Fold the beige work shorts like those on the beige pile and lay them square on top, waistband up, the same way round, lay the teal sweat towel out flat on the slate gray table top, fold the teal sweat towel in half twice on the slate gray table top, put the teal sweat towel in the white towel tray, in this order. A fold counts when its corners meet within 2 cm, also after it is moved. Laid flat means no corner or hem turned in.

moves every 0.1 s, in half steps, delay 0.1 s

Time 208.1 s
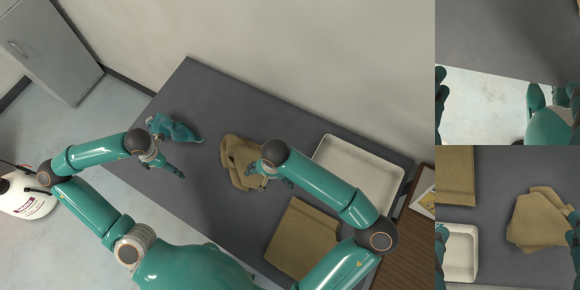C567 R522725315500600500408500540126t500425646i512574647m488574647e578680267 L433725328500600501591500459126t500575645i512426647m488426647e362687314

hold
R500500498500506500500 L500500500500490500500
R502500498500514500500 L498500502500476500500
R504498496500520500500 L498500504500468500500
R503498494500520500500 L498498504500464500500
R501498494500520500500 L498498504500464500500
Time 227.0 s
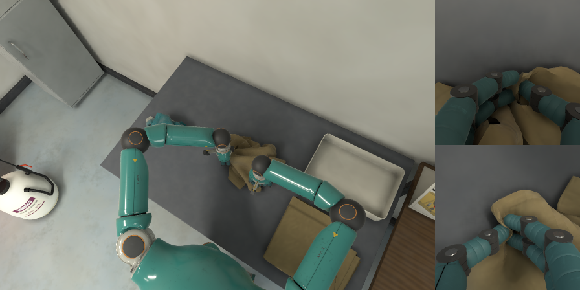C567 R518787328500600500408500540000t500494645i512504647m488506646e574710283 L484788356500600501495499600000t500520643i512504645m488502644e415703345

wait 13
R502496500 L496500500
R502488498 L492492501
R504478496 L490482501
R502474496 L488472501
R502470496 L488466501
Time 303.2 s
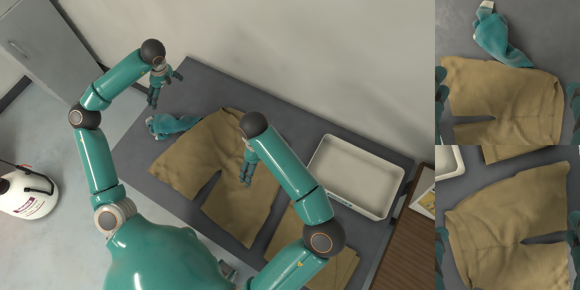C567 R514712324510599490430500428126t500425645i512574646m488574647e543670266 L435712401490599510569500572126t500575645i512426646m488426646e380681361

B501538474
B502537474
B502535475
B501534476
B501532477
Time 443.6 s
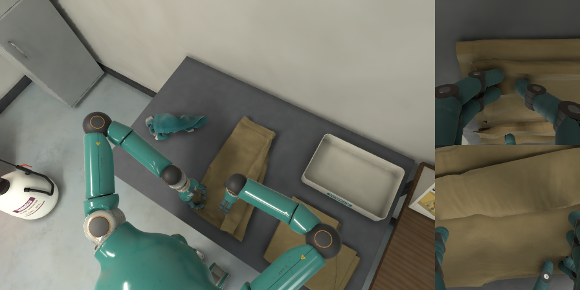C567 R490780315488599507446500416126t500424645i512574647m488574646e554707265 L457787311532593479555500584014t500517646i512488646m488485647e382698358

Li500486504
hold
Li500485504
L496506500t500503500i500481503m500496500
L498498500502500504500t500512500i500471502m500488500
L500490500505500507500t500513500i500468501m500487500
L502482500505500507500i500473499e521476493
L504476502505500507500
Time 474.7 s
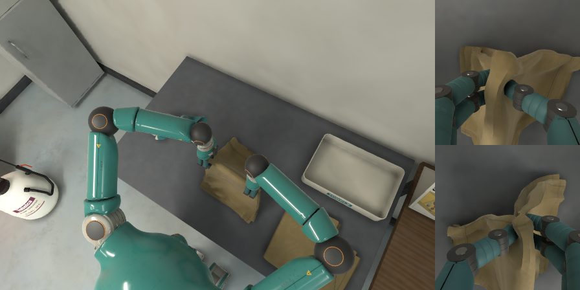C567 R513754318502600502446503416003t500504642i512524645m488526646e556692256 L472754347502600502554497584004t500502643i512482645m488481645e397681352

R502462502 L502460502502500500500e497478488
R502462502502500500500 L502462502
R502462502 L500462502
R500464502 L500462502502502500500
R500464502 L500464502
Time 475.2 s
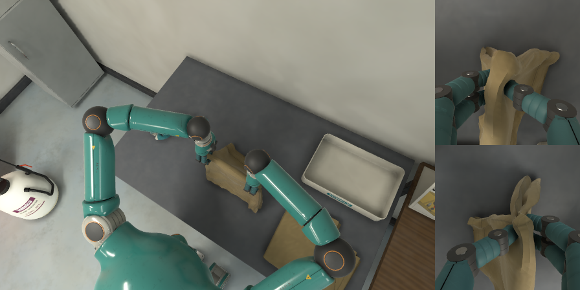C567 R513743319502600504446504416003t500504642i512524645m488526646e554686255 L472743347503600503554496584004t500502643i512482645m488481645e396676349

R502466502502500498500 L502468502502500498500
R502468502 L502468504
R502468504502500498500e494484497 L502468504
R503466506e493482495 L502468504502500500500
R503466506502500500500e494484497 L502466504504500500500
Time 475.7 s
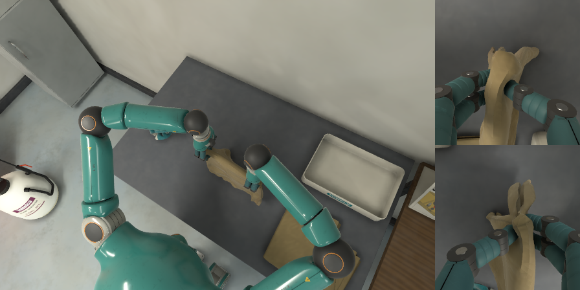C567 R514734320504600505446506416003t500504642i512524645m488526646e553683255 L472734348504600505554494584004t500502643i512482645m488481645e395674348

R505466505504500500500 L503466506
R505466505 L505466507502500498500
R505468507502500498500 L505466507502500498500
R505466509502500498500 L505466507502500498500
R505466509502500498500 L505466507502500498500
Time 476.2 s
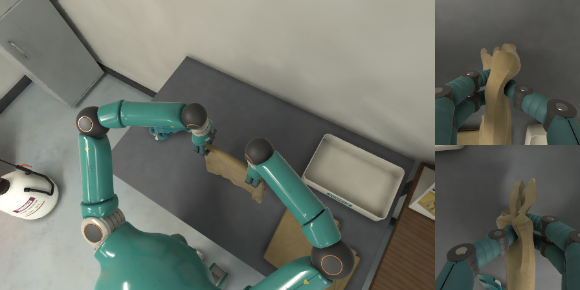C567 R515724322505600507446509416003t500504642i512524645m488526646e550679255 L474724350505600507554491584004t500502643i512482645m488481645e395670346

R505468507502500498500 L505468507504500500500
R505468507504500500500 L505470507
R505470507504500500500 L505470507502500498500
R505472507502500498500e490486499 L503472508
R503474508502500498500e488484499 L503474506502500498500
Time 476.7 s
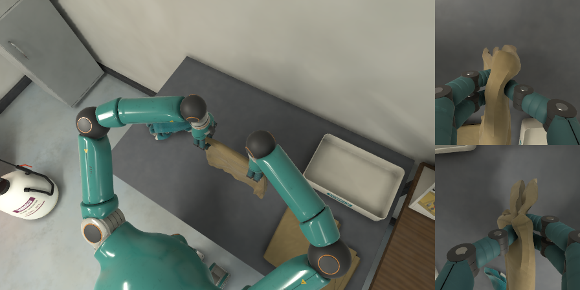C567 R516716324506599509446511417003t500504642i512524645m488526646e549677255 L475717352506599509554489583004t500502643i512482645m488481645e397668345

R503478506 L503478506504500500500
R504480504502500498500m500477492 L503480506e503488492
R504484504504500498500 L504484504502500498500e501490492
R502486504 L502486502
L500494502502500500500
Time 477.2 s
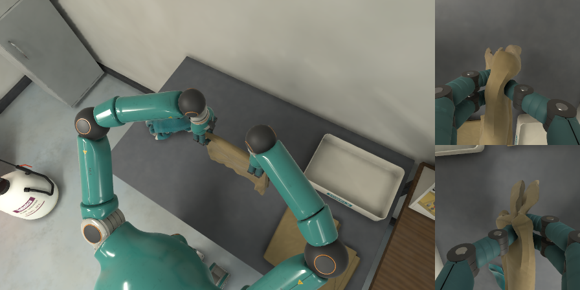C567 R517711325508599511446514417003t500504642i512524645m488526646e546674255 L476711353507599511554487583004t500502643i512482645m488481645e397666343

L500496502
R500500500
Li500521492
hold
hold
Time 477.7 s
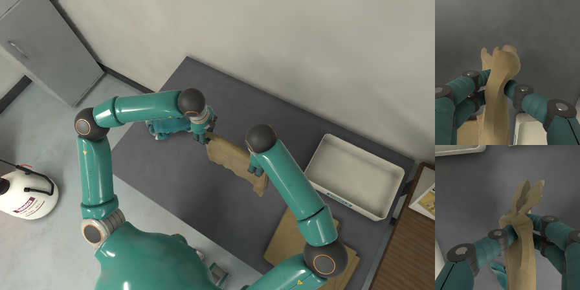C567 R518710326508599511446514417003t500504642i512523645m488526646e546674256 L476710353508599512554486583004t500502643i512482645m488481645e398666343

hold
Rt500523483
hold
hold
hold
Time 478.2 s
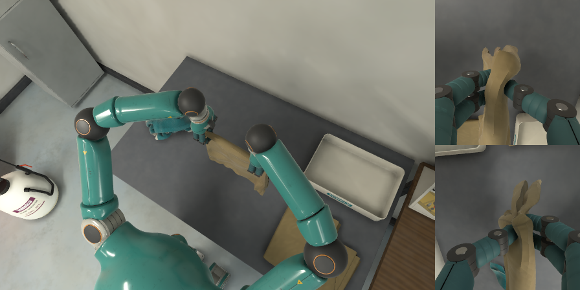C567 R518710326508599511446514417003t500504642i512523645m488526646e546674256 L476710353507599512554486583004t500502643i512482645m488481645e398666343

hold
hold
hold
hold
hold
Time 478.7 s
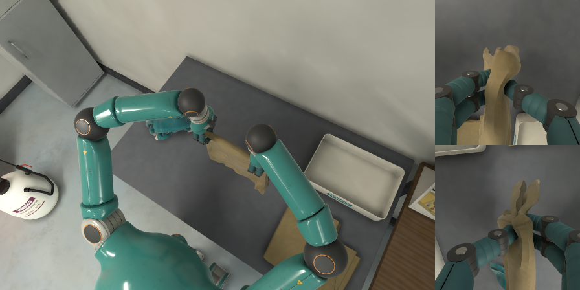C567 R518710326508599511446514417003t500504642i512523645m488526646e546674256 L476710353508599512554486583004t500502643i512482645m488481645e398666343

hold
hold
hold
hold
hold
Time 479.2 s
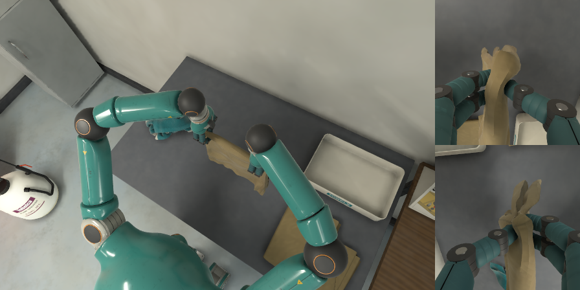C567 R518710326508599511446514417003t500504642i512523645m488526646e546674256 L476710353508599512554486583004t500502643i512482645m488481645e398666343

hold
hold
hold
B499498500
B498495500
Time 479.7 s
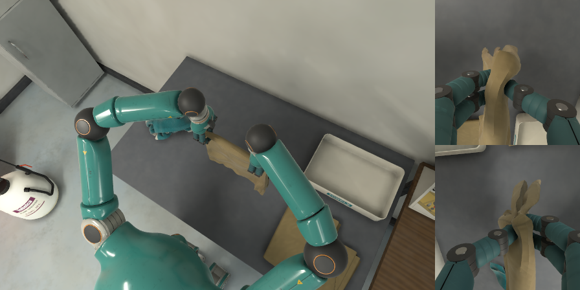C567 R518710326508599511446514417003t500504643i512523645m488526646e546674255 L476710353508599512554486583004t500502643i512482645m488481645e398666342

B497491500
B496488500
B495485500
B494481500
B493478500
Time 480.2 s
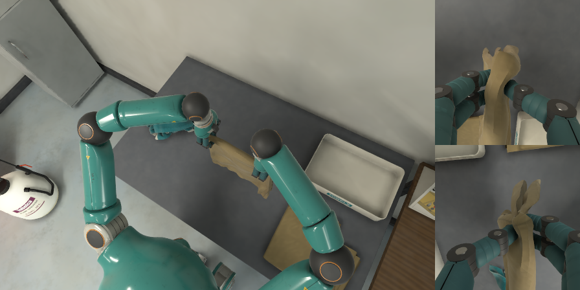C567 R522710321508599511446514417003t500504643i512523645m488526646e551674250 L480710348508599512554486583004t500502643i512482645m488481645e403666337

B492475500
B491473499
B491471499
B490469500
B489466500
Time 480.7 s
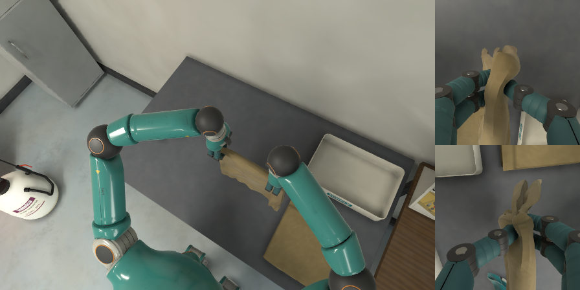C567 R530710310508599511446514417003t500504643i512523645m488526646e559674240 L489710338508599512554486583004t500502643i512482645m488481645e411666327

B489464500
B489463500
B488463500
B487462499
B488462499
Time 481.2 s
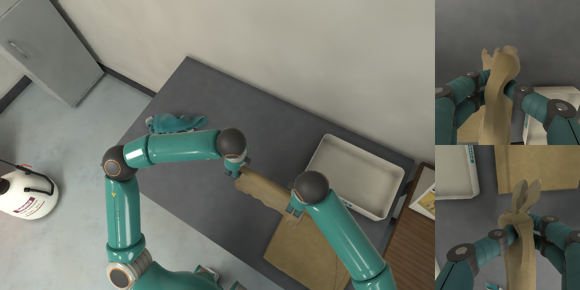C567 R545710293508599511446514417003t500504643i512523645m488526646e575674220 L504710320507599512554486583004t500502643i512482645m488481645e427666308

B488462500
B488462500
B488462500
B488464500
B489465500
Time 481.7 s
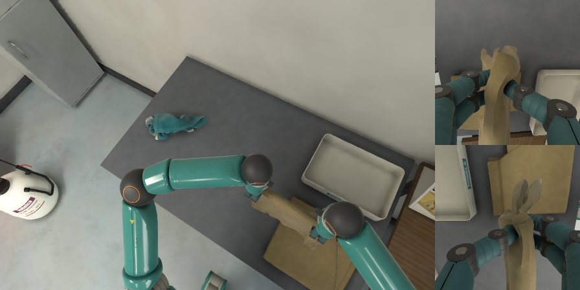C567 R558710277508599511446514417003t500504643i512523645m488526646e586674207 L516710305508599512554486583004t500502643i512482645m488481645e438666294

B489466499
B490468499
B491471500
B491473500
B492476500
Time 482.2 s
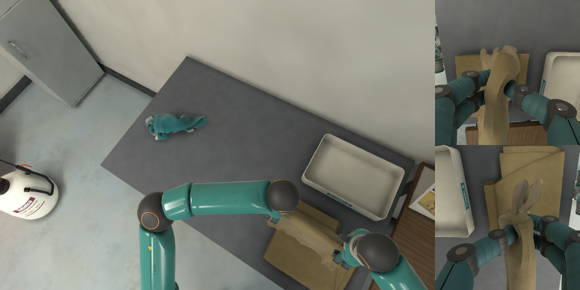C567 R571710261508599512446514417003t500504643i512523645m488526646e600674189 L530710289507599512554486583004t500502643i512482645m488481645e452666277

B493479500
B494482500
B495485500
B496488500
B498491500
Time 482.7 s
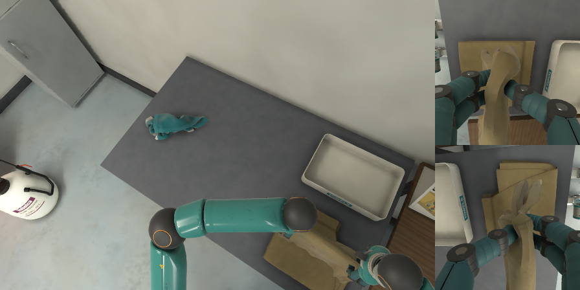C567 R578710253508599511446514417003t500504643i512523645m488526646e606674183 L536710281507599512554486583004t500502643i512482645m488481645e458666270

B499495500
hold
hold
hold
hold
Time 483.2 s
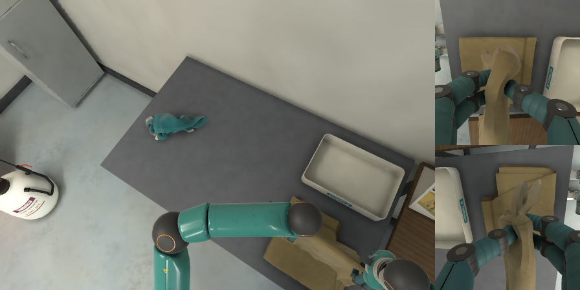C567 R579710251508599511446514417003t500504643i512523645m488526646e608674181 L538710279508599512554486583004t500503643i512482645m488481645e459666268

hold
R507504507 L507504507
R512506515 L512506517
R517510522 L517510522
R521510526502500500500 L521512526502500500500
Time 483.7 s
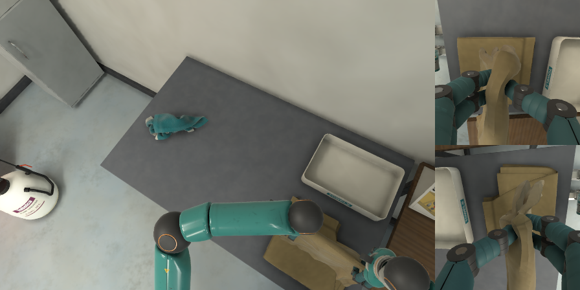C567 R581711253508599511446514417003t500504643i512523645m488526646e607675182 L539711281508599512554486583004t500503643i512482645m488481645e461667269

R524512529 L524512529
R526514531 L524512533
R528516535502500498500 L526516537502500498500
R530516537 L531516539
R533518538e490510519 L531516539
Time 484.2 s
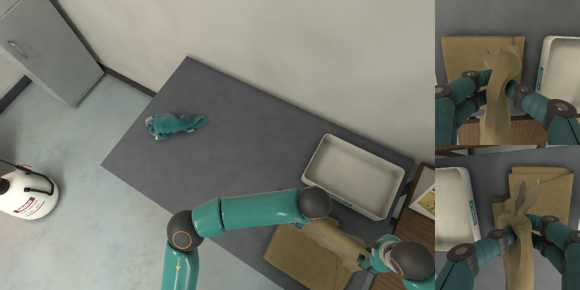C567 R588715262508599512446515417003t500504643i512523645m488526646e606679188 L547715290508599513554485583004t500503643i512482645m488481645e470671270

R533518538e486508522 L531516539
R531516539 L531518541
R531516539 L531518541
R531516539 L529516539502500498500
R530516537504500498500 L528516537
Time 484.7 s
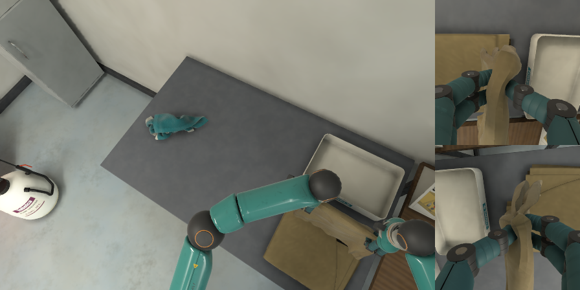C567 R596719272508599512446515417003t500504643i512523645m488526646e603682194 L555719300508599513554485583004t500503643i512482645m488481645e480676270

R528514533 L526514535
R526512531 L526514533502500500500
R523512527 L524512529
R519510524 L519510526
R514508520502498500500 L515506522
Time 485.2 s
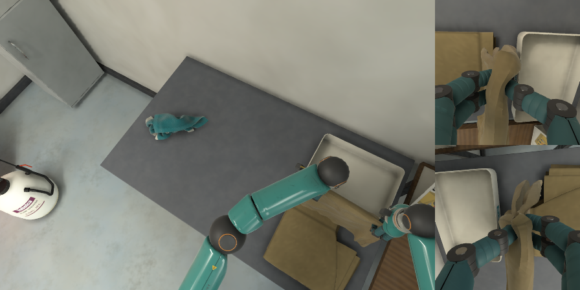C567 R604723281509599514446516418003t500504643i512523645m488526646e597686201 L562724309509599513554484583004t500503643i512482645m488481645e492683268

R512506515 L512504517504500498500
R509502507 L507504509
hold
L500498500500500500500
hold
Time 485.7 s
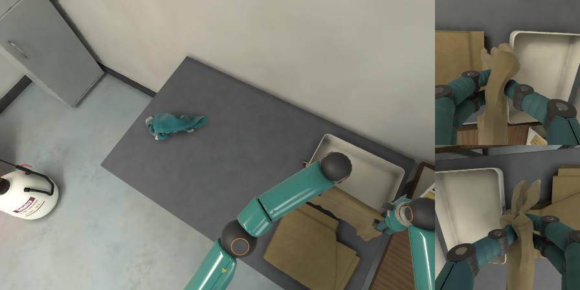C567 R606725285509599514447517417003t500504643i512523645m488526646e594688205 L565725313510598515554482583004t500503643i512482645m488481645e498686266

hold
hold
hold
hold
hold
